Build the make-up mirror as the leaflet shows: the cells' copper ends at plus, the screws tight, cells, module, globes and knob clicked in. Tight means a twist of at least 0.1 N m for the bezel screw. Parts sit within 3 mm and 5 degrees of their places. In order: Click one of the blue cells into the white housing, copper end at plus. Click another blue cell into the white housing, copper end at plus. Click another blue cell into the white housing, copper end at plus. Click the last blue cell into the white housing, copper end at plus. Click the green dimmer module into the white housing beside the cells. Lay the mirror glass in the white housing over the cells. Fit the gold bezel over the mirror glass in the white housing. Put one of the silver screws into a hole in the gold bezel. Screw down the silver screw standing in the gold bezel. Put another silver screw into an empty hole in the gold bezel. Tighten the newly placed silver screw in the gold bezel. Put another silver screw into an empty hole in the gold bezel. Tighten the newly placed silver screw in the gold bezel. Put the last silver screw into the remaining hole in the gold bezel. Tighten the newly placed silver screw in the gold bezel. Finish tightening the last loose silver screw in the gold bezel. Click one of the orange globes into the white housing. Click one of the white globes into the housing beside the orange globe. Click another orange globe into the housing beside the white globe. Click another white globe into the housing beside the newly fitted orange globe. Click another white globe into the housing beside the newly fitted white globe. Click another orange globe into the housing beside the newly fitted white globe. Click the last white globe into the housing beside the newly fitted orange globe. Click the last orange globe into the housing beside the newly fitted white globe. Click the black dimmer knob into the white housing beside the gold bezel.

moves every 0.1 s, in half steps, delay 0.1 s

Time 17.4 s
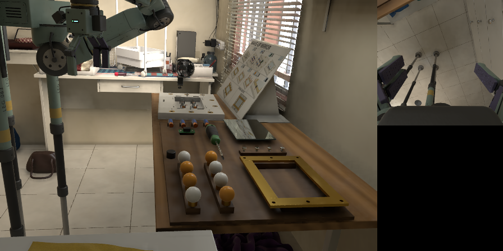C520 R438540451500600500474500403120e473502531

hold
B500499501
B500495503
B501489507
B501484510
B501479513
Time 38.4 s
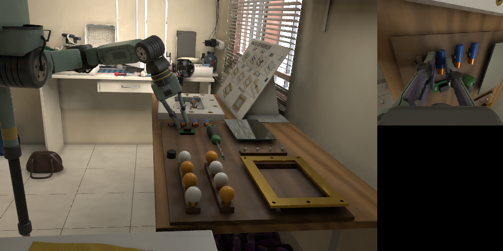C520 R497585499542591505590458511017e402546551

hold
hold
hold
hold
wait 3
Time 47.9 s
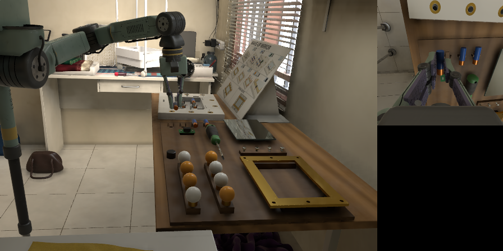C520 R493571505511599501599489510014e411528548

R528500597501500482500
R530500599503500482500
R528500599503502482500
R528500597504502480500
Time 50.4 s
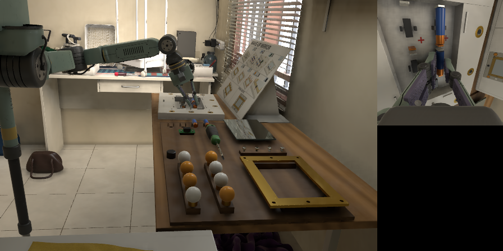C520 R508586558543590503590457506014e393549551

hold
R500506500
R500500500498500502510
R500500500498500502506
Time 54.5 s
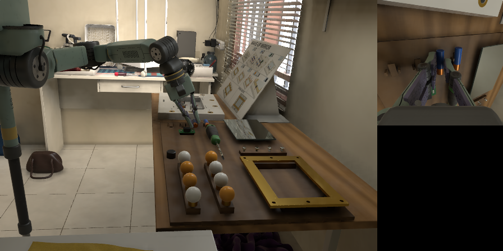C520 R508585501542591505590458510014e409542550

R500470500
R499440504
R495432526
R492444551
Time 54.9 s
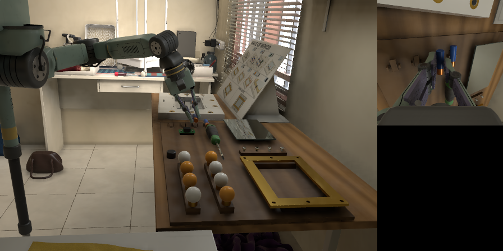C520 R507579502542591505590458510013e409539550

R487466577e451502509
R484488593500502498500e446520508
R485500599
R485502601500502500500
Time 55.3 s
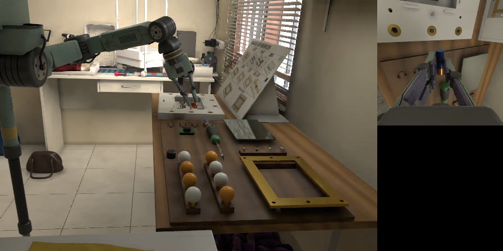C520 R505571517542591504590458510014e400538551

R483500599
R483500601502502500500
R483500601
R483500601
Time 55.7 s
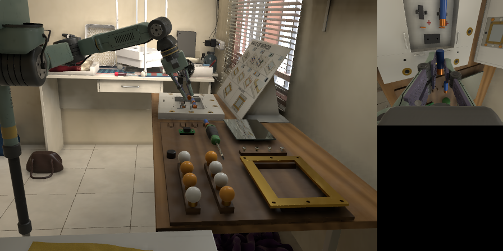C520 R501571538542591503590458508014e390541552

R483500599500500500500
R483502601500502500500
R484508595
R485518589
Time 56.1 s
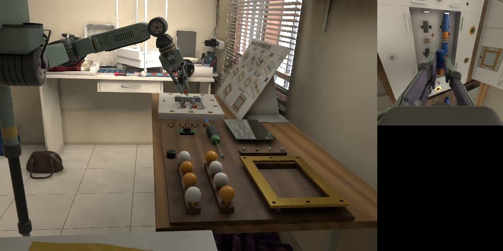C520 R498571560542591502590458507013e386542551

R489534555502500500500e498522500
R496544520e492528498
R500532502e494520499
hold
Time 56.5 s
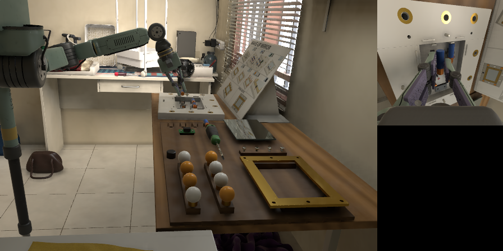C520 R495578573542591502590458507013e385546551

R500500498
hold
hold
hold
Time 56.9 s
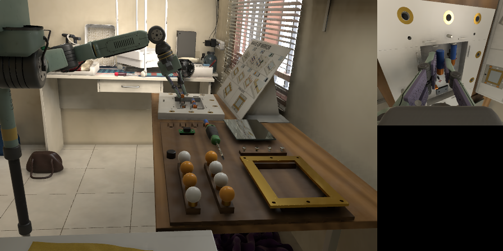C520 R495579573542591503590458507013e385547551

R500518500
R500534500
R500534500
R500522500
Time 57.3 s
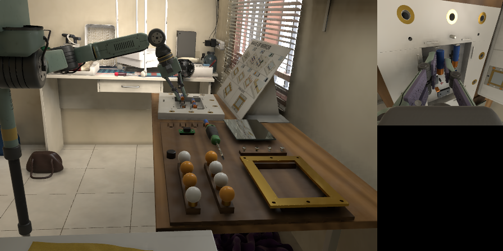C520 R495583573542591503591458507013e384549551

R498518500
R498520500
R500516500
hold
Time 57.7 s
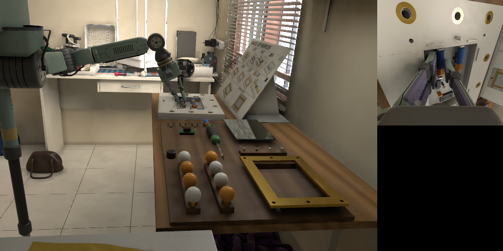C520 R495586572543590503590457507013e384551551

hold
R500506500
R500502500500500502510
R500500500500500502506
hold
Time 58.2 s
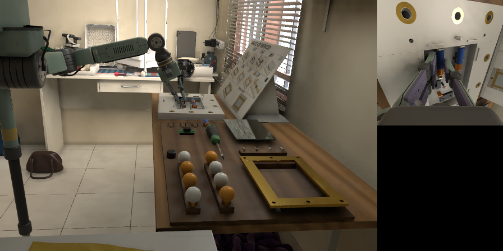C520 R495586572542590503590457507015e384551551

hold
hold
hold
R494472499
R491442494500500500504
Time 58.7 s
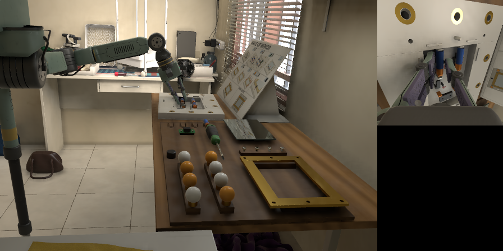C520 R496585572542591503590458507019e384550551

R499428475
R513438452
R524464427500498500500
R528488410
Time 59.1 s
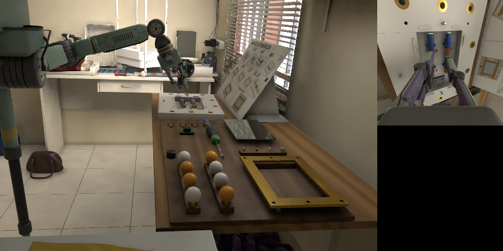C520 R496571565542591503590458507023e384543551

R527500399500498500500
R529500400e530496502
R529500400498498500500e538498501
R529500402
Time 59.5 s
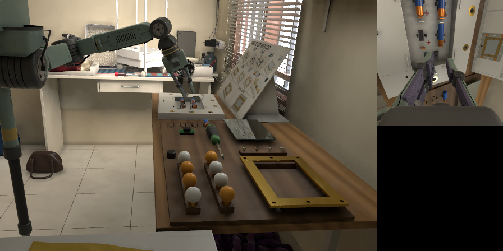C520 R503571544542591504590457508023e390541552

R529500400500498500500
R529500404500498500500
R527500403
R527502403
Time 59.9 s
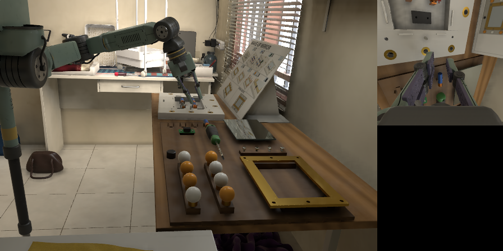C520 R509571523542591505590457510023e400538551

R529508402500498500500
R525518411
R515536444
R505544483
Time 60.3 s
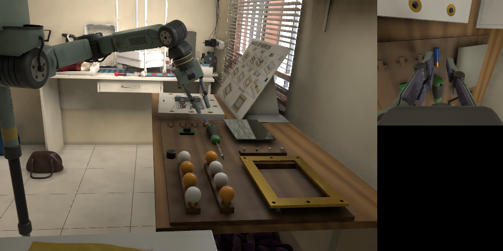C520 R514574503542591506590458511023e413535548

R500532498498500500500e501526504
hold
hold
hold
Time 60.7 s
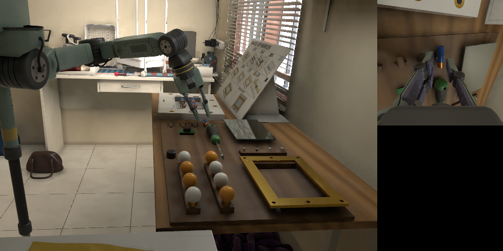C520 R515579502542591505590458511023e415539548

R508516502
R516530503500502500500
R516530503
R510518502
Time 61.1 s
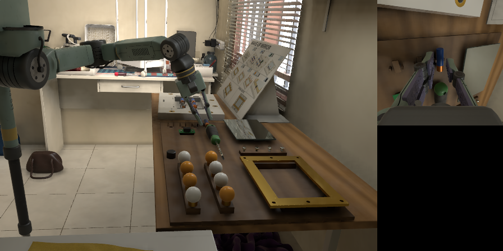C520 R517583502542591505590458510023e416541548

R504508501
R500504500
hold
R500500500500500500477
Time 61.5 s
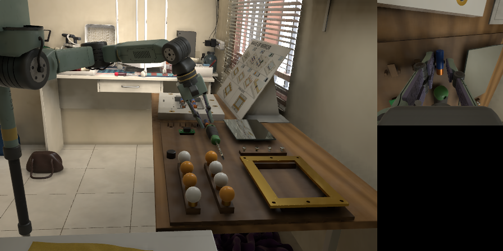C520 R517585503542591505590458510023e416542548

hold
hold
hold
hold
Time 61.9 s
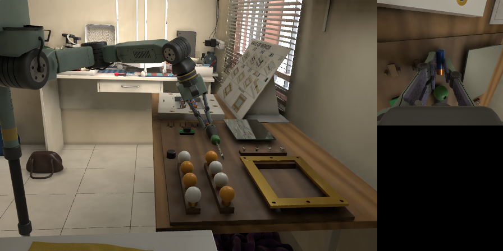C520 R518585503542591505590458510014e416542548

hold
hold
hold
R500466500
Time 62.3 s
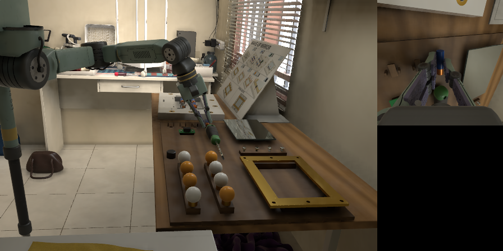C520 R518585503542591505590458510013e416542548

R497434506
R487430534
R475448565
R467472589500502500500
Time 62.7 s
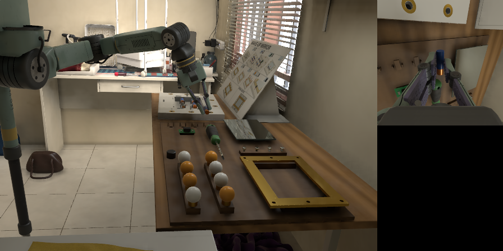C520 R516573508542591505590458510013e415537548

R463492599500504500500
R462500605
R459500606500502500500e433522508
R459500606e442522505
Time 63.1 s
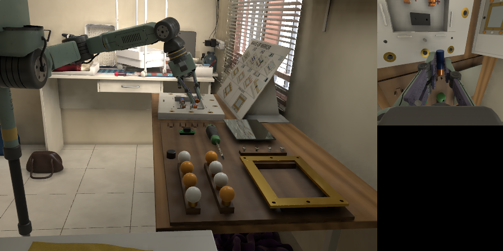C520 R507571529542590504590457509013e399538551

R460502602502502500500
R460506604
R463512597500502500500
R476534563
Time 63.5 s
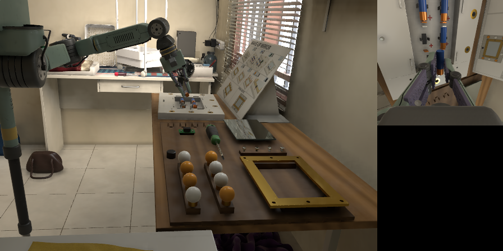C520 R499572551543590503590457507013e388542551

R489548526
R499536506
hold
R500500498
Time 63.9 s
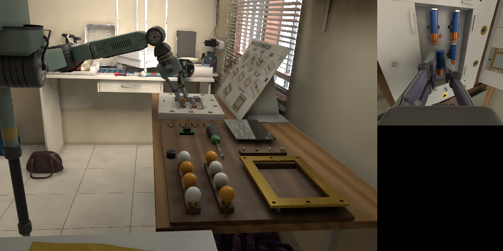C520 R497579557543590503590457506013e383547551

hold
hold
hold
R500518500
R500534500
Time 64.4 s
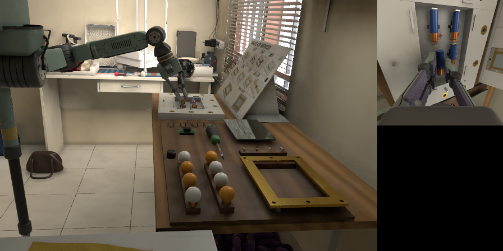C520 R497579557543590503590457507013e383547551

R500534500
R500522500
R500516500
R500520500
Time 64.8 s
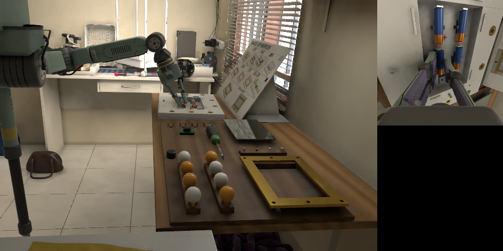C520 R497584557543590503590457507013e383550551

hold
hold
R500506500
R500502500500500502510
R500500500500500502506
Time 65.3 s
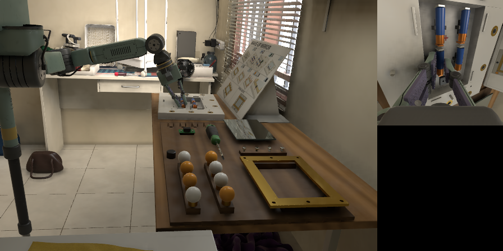C520 R497586557543590503590457507013e382551551

hold
hold
hold
hold
R494466499
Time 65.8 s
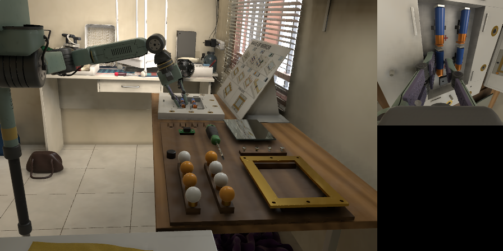C520 R497586557543590503590457507019e383550551

R491434494500500502513
R496426467501500506500
R504446436500500512500
R511468409499498516500
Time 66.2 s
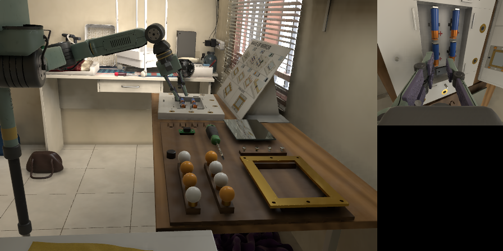C520 R496575554541591503591459507026e384544551

R512490394499498518500
R511500388498498520500e564474498
R510502386496498520500
R511502388496498520500
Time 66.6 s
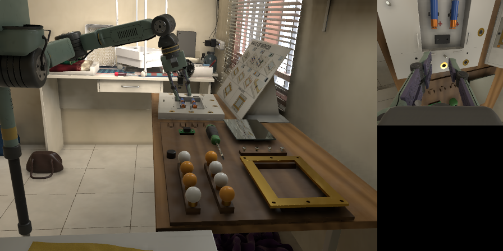C520 R498571533529596503595471508032e395535551

R511500390498498520500
R511500390499498518500
R511500388497498518500
R511500390496498520500
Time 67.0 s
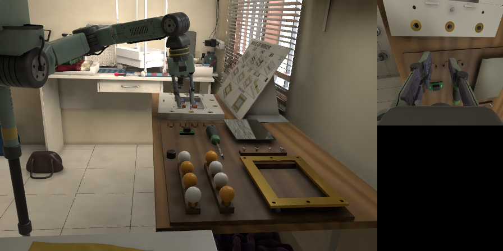C520 R500571508515599502598485510032e413529548

R511502392497498518500
R508514416497498514500
R504526448498500510500
R503520476
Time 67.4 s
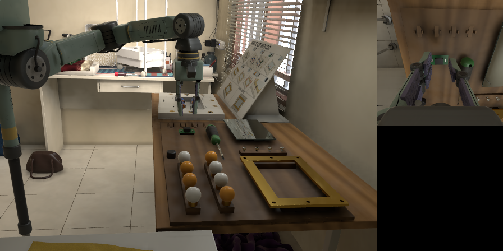C520 R502572486502600501599498512032e430525541

hold
R500500500
hold
R500504500
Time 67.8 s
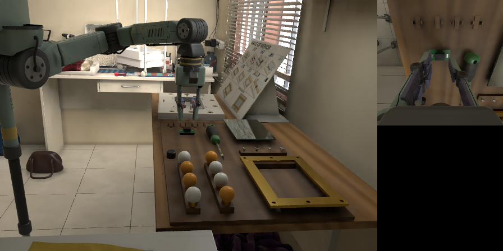C520 R503575483500600500599500512032e433526539

R498524500
R498542502
R500542502
R500532500
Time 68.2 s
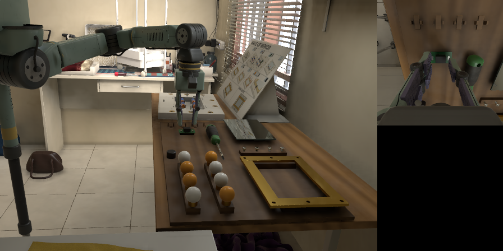C520 R502580483500600500599500512032e433528540

R500516500
hold
hold
R500500500500500500468
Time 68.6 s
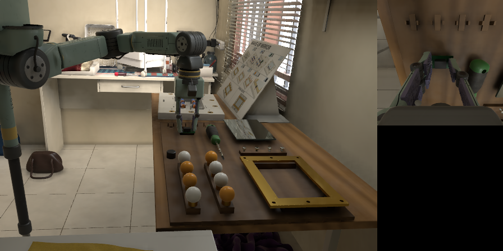C520 R502584483500600500599500512032e433530540

hold
hold
hold
hold
